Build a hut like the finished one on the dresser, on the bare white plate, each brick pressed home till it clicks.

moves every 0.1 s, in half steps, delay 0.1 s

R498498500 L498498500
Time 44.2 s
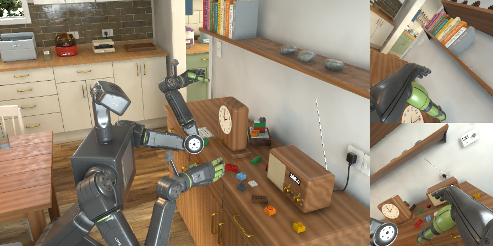C525 R523667518515529595597475492096t515488623i521606624m504606625r487607622l472604602e469727444 L528620646598511516515507401096t515512623i521394624m504394625r487393622l472396602e512683590

Lm500502500
Li498500500m500519499r500511501l500502501
Li496500500m500544485r500542494l502524507
Li495500500m502556462r502564467l506554496
Li496500500m502543456r503552447l507562468
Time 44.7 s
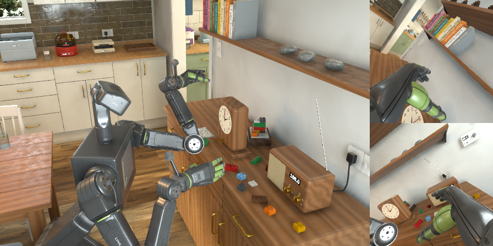C525 R523667518515529595597475492096t515488623i521606624m504606625r487607622l472604602e469727444 L528620646598511516515507401081t515512623i518394624m504437611r488435615l474421609e512683590

Lm502519468r502525453l504539454
Lm501505486l502513465
Lm500501494r500500493l501500485
Lm500500495l501500497
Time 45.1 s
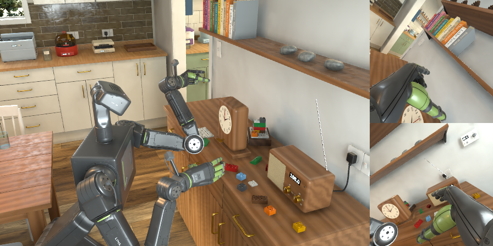C525 R523667518515529595597475492096t515488623i521606624m504606625r487607622l472604602e469727444 L528620646598511516515507401072t515512623i515395624m506457578r490460568l479461564e512683590

Lr500500498l501500498 B502500496
Ll500500498 B507501487
B513502475
Ll500500498 B520503462
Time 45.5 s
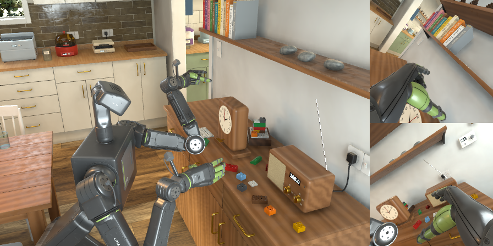C525 R524667515519529594596475488096t515488623i521606624m504606625r487607622l472604602e468727442 L534619642599511512511507401072t515512623i515395624m506456574r490460566l479461562e517683586

B526504451
B530504442
Ll500500499 B534504435
B537504429
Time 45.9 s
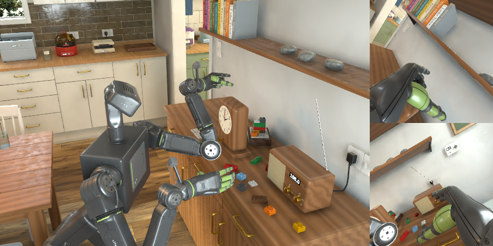C525 R533667498535529589593475472096t515488623i521606624m504606625r487607622l472604602e465727436 L564620622599511495494507400072t515512623i515395624m506456574r490460566l479461560e537683570

B538504425
B539504424
B538504426
B537504430
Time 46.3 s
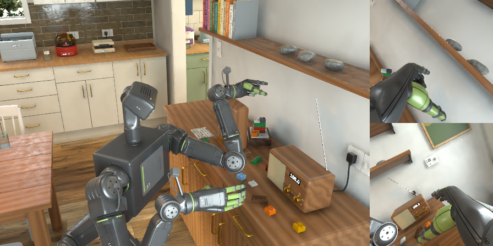C525 R539667473554529579584476451096t515488623i521606624m504606625r487607622l472604602e458727429 L598620587595511472471507404072t515512623i515395624m506456574r490460566l478461560e559683542

B533504436
B529504443
B524503453
B519502464
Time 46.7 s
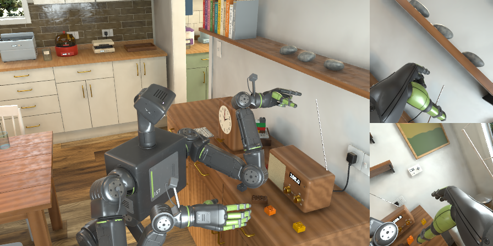C525 R539667454567529568574475437096t515488623i521606624m504606625r487607622l472604602e452727425 L617620555589511456455507411072t515512623i515395624m506456574r490460566l478461560e571683518

B513502476
B506501488
hold
hold
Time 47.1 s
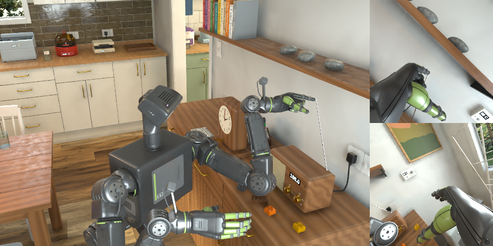C525 R538667449570529565571475434096t515488623i521606624m504606625r487607622l472604602e450727424 L621620546587511452451507413072t515512623i515395624m506456574r490460566l478461560e574683512

hold
hold
hold
hold
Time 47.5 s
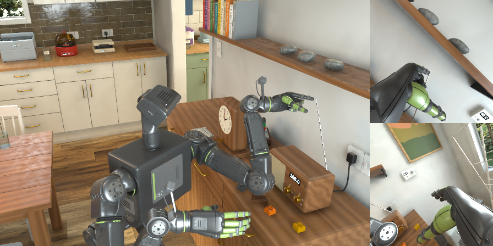C525 R538667449570529565571476434096t515488623i521606624m504606625r487607622l472604602e450727424 L621620547587511452451507413072t515512623i515395624m506456574r490460566l478461560e574683512

hold
hold
hold
L492510490506502508500t500498501i500504501
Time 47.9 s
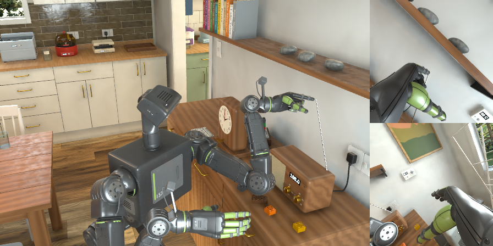C525 R538667449570529565571475434096t515488623i521606624m504606625r487607622l472604602e450727424 L621620547587511452451507413072t515512623i515395624m506456574r490460566l478461560e574683512

L483524477515504517500t500488502i500517502
L472544457523504521500t500488501
L466560443527506525500t500487501i500513500
L470566439529512535500i500503500
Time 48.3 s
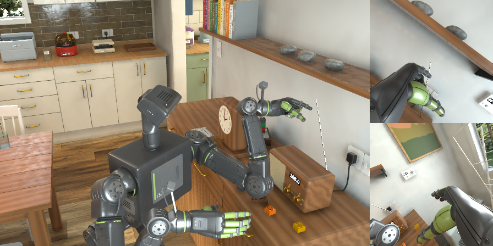C525 R538667449570529565571475434096t515488623i521606624m504606625r487607622l472604602e450727424 L616630538582532453447513416052t515501625i515411626m506456574r490460566l478461560e571688509

L478564441532516543500i500504500
L488558446532518545500t500498498i500504500e468492463
L496554454532520545500t500494499e452476446
L502552454534522543500t500497500i500504500e454478454
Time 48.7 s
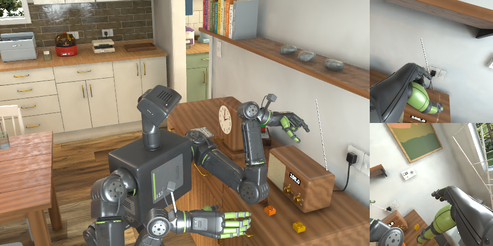C525 R538667449570529565571475434096t515488623i521606624m504606625r487607622l472604602e450726424 L612645526560567455432512428043t515494625i515416626m506456574r490460566l478461560e564686502

L508554452534524539500t501483499i501518498m500500498r500499498l501499498e463492467
L516560447537524535500t500497500i500504500m501500500r500499500l501500500e473512483
L522566443541522530500t501483498i501513498m500500498r500499498l501499498
L527576437545520524500t499506500i499489501m500500501r500500501l500500501e493556514
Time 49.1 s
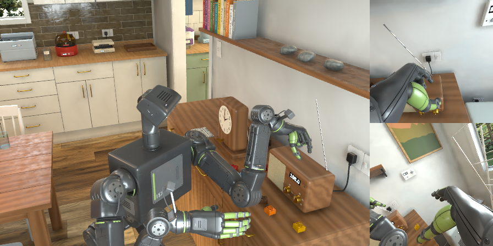C525 R538667449570529565571475434096t515488623i521606624m504606625r487607622l472604602e450727424 L614659514532590471418511444028t516484624i516426625m507456573r490459565l479461559e557689498

L531586429549520518500e499574530
L527594429551516514500e502576538
L517596433551510514500t500504500e497566534
L502592446549506518500e485544515
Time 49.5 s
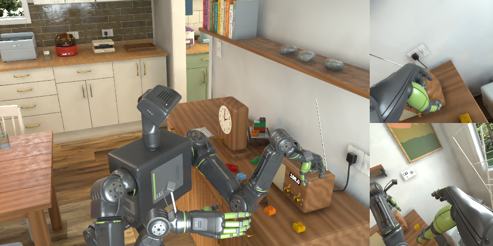C525 R538667449570529565571475434096t515488623i521606624m504606625r487607622l472604602e450727424 L619680500518598506410519460038t515490624i515417626m506456574r490460566l479461560e557704505

L486584459543502524500e470524493
L473576467537500531500e459510478
L465570477533498533500e455502470
L465562487529498531500e459500474
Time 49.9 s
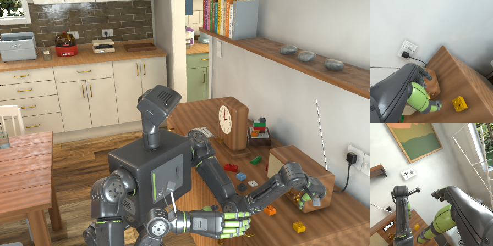C525 R538667449570529565571475434096t515488623i521606624m504606625r487607622l472604602e450727424 L614698493497593536407510465038t515490624i515417626m506456574r490460566l479461560e549707501

L470554493523500527500e467502481
L480546497517500519500e478506491
L488536500511500514500e488508500
L494518502e494504502
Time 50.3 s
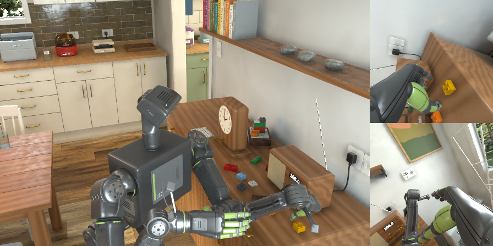C525 R538667449570529565571475434096t515488623i521606624m504606625r487607622l472604602e450727424 L608708492482585549406501465038t515490624i515417626m506456574r490460566l479461560e544708499

L498504502502502502500
hold
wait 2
L500498504
L500496506
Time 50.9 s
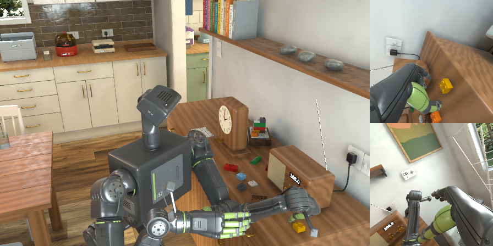C525 R538667449570529565571475434096t515488623i521606624m504606625r487607622l472604602e450727424 L608709492482585550406500466038t515490624i515417626m506456574r490460566l479461560e543709499

hold
hold
hold
L502512500t500494500i500504500
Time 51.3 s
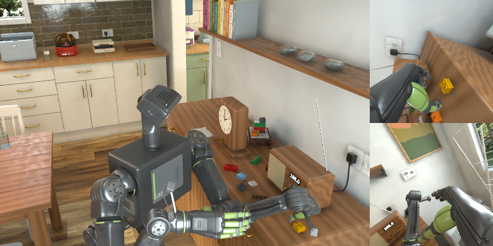C525 R538667449570529565571475434096t515488623i521606624m504606625r487607622l472604602e450726424 L608709492482585550406500466038t515490624i515417626m506456574r490460566l479461560e543709499

L504528498e504514512
L504534498i500504500e507520516
L502532500498500500500t500496500i500505500e503520516
L500526502t500497500i500505500e500516512
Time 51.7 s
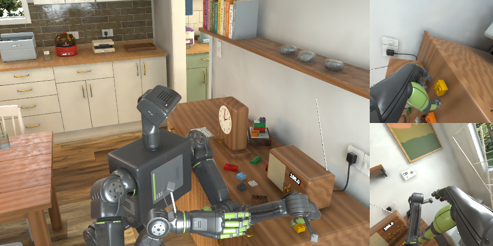C525 R538667449570529565571475434096t515488623i521606624m504606625r487607622l472604602e450727424 L609716492482585550406500466030t515484624i515421626m506456574r490460566l479461560e544712502

L500516502t500497500i500506500e500510508
L500508502t500496500i500506500
L500502502t500496500i500507500
L500502502t500496500i500507500
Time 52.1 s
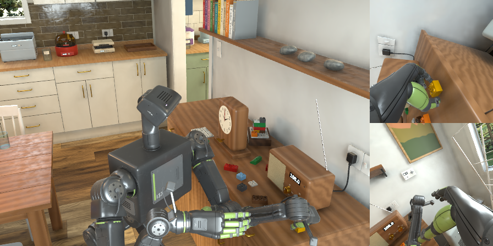C525 R538667449570529565571475434096t515488623i521606624m504606625r487607622l472604602e450727424 L609718492482585549406500466022t515480624i515429626m506456574r490460566l479461560e544714503

Lt500496500i500507500
L498500504t500496500i500507500
L498500504t500499500i500502499
L500500502t500495499i501507498l500500499
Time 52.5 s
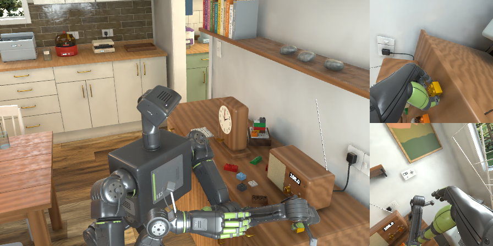C525 R538667449570529565571475434096t515488623i521606624m504606625r487607622l472604602e450727424 L609719492482585549406500466017t515478625i515434626m506456574r490460566l479461560e544714503

Lt501489498i502512497m500500497r500500497l500500497
Lt501485497i502515496l501500497
Lm500500497r500500497
L498496504500502500500t502484496i502515495m500500497r500500497l501499498
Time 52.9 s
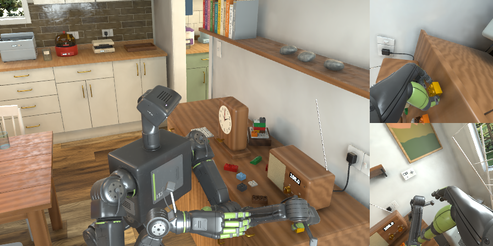C525 R538667449570529565571475434096t515488623i521606624m504606625r487607622l472604602e450727424 L609719492482585549406500466016t515477625i515435626m506456571r490460563l479461557e544714503

L494478510502504496500m500500497l501499498
L491456520502506492500m500500497r500500497l500500498
L481438537504510488500m500500497r500500497l500500498
L474426549507514484500
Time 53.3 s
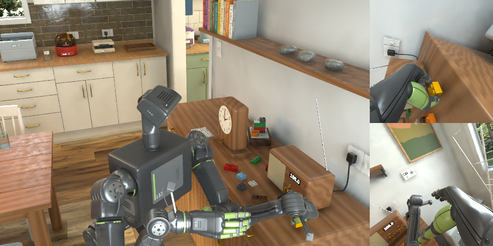C525 R538667449570529565571475434096t515488623i521606624m504606625r487607622l472604602e450727424 L607711496490585551404506471016t516477624i515435625m506456568r490460560l479460554e543716504

L468420557507518482500m500500497r500499497l500499498
L464418561507518482500
L461420566507518484500m500500497l500499498
L457424566507518486500e513508515
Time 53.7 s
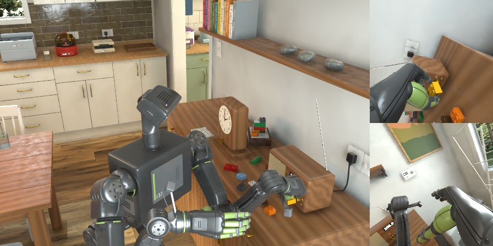C525 R538667449570529565571475434096t515488623i521606624m504606625r487607622l472604602e450727424 L600693509509583556403520485016t516477624i515435625m506456565r490459557l478459552e543720507

L453426566505518486500t501485497m500499498r500499499l500499499
L449428566506516488500
L445430564504516492500
L440434562500516496500t501484496r499499499e505460468
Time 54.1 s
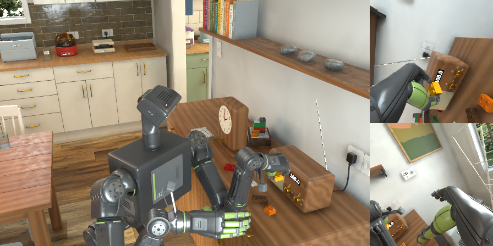C525 R538667449570529565571475434096t515488623i521606624m504606625r487607622l472604602e450727424 L590678523524579556405530499016t515477624i516436625m507455563r490458556l478458551e546718507

L438442557496512500500e494444450
L440452550494510504500e488432444
L449466536494508506500e486436453
L473482519496502506500e491462472
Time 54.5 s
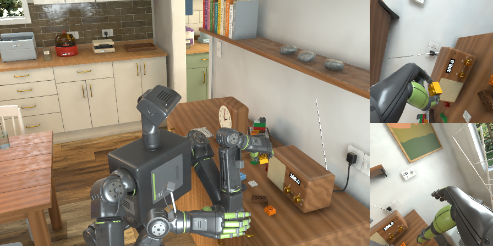C525 R538667449570529565571475434096t515488623i521606624m504606625r487607622l472604602e450726424 L578668534528582550405529506016t515477624i515436625m507455563r489458556l478458551e544705497

L492494506
hold
hold
hold
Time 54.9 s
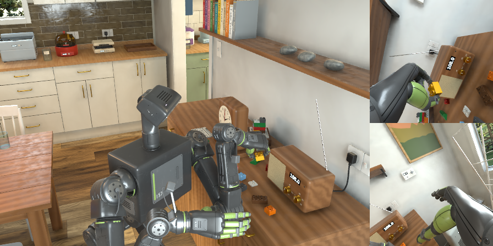C525 R538667449570529565571476434096t515488623i521606624m504606625r487607622l472604602e450727424 L577667534527582550404528506016t515477624i515436625m507455563r489458556l478458551e543703496

L500482506504500498500
L504468512506500494500e524480501
L507466518510498490500e537488513
L507472520514498487500e539500522
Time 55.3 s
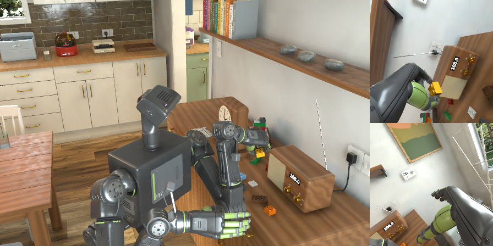C525 R538667449570529565571475434096t515488623i521606624m504606625r487607622l472604602e450727424 L578662536530579554405531507016t515477624i515436625m507455563r489458556l478458551e548701496

L505478518514500487500e531502521
L498480510510502492500e518496509
L490482500502506498500e500482490
L486484491496510504500e483472475
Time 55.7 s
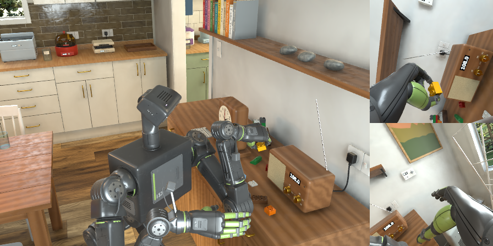C525 R538667449570529565571475434096t515488623i521606624m504606625r487607622l472604602e450727424 L578658538536573558408537511016t515477624i515436625m507455563r489458556l478458551e552699498

L488490492
hold
hold
hold
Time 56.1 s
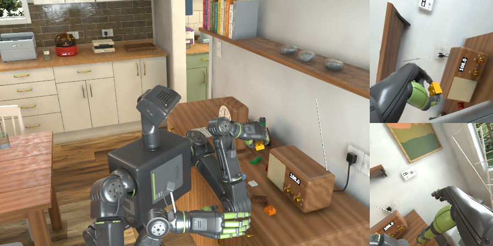C525 R538667449570529565571475434096t515488623i521606624m504606625r487607622l472604602e450727424 L576657536536574556407535513016t515477624i515436625m507455563r489458556l478458551e550697496

L500498504
hold
B500501502
B498503508
B497505518
